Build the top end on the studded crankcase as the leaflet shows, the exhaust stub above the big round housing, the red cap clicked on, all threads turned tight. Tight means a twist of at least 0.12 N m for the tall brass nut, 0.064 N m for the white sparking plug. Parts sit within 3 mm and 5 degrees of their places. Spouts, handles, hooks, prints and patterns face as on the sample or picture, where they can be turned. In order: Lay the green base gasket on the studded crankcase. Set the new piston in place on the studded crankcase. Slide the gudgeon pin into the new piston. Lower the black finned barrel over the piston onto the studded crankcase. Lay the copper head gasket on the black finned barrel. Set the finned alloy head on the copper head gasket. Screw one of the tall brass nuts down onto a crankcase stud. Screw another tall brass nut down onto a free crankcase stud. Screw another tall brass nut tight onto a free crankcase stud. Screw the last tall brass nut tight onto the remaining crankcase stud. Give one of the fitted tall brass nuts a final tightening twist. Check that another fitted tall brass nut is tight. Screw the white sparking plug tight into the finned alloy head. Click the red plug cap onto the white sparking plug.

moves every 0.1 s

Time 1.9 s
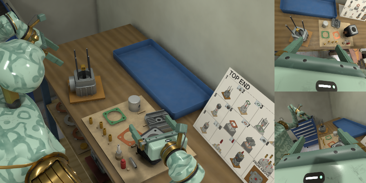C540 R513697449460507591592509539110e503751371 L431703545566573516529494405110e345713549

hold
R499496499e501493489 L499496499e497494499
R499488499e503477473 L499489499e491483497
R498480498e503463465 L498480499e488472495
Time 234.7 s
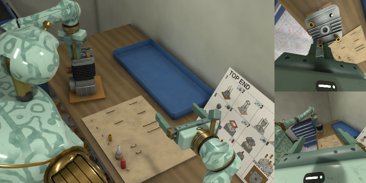C540 R531682445457507590590509542110e526720345 L441725577501600500593499462022e375683548

L500499499500442500500
L500500499500442500500
L500500499500442500500
L500500500500442500500
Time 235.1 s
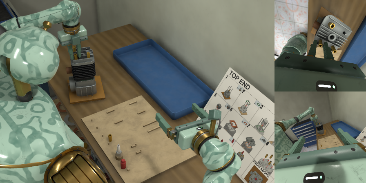C540 R531682445457507590590509542110e526720344 L441725576500600501584499554022e375681548

L499499500500442500500
L499499500500442499500
L500499500500442499500
L500500500500442500500
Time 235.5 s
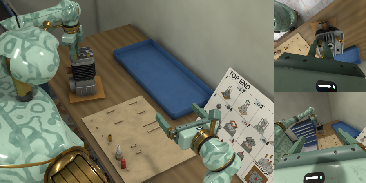C540 R531682445457507590590509542110e526720344 L441725577501600501514499599022e374679548

L500500499500442500500
L500500499500442500500
L500499500500443500500
L500499500500442499500
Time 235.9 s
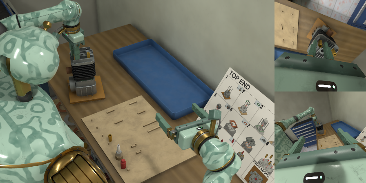C540 R531682445457507590590509542110e526720344 L441725577500600500435499576022e375678548

L500500500500441499500
L499499500500442500500
L499499499499442500477
L500499499500457499500
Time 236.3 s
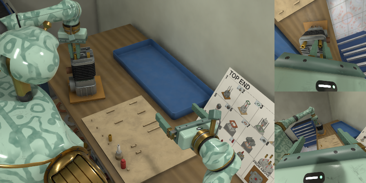C540 R531682445457507590590509542110e526720344 L441725577500600500400500500012e375676548

L500500500500480500500
hold
hold
L500500500500515500500
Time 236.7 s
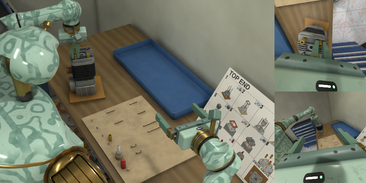C540 R531682445457507590590509542110e526720344 L441725577500600500402500482011e375676548

L499500500500538500500
L500500499500553500500
L500500499500558500500e500501500
L500500499500558500500
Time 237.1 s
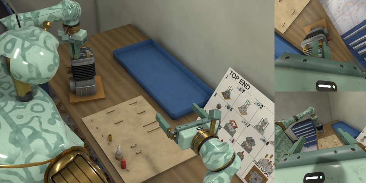C540 R531682445457507590590509542110e526720345 L441725577500600500412500548011e375677548

L500500499500558500500
L500500499500558500500
L500500499500558500500
L500500499500558500500
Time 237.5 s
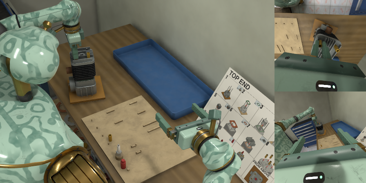C540 R531682445457507590590509542110e526720344 L441725577500600500479500598011e375678548

L500500499500558500500
L500500499500558500500
L500500499500558500500
L500500498501558500500
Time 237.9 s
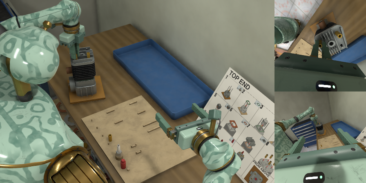C540 R531682445457507590590509542110e526720344 L441725577501600500560499580011e375681548

L500500498501558500500
L500500498501559500500
L500500498501558500500
L500500498501558500500
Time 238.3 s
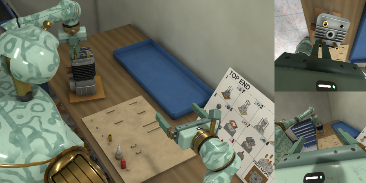C540 R531682445457507590590509542110e526720344 L441725577501600500598499518011e375683548

L500500498501558500500e500501500
L499500498501558500500
L499500498501558500500
L499500498501558500500
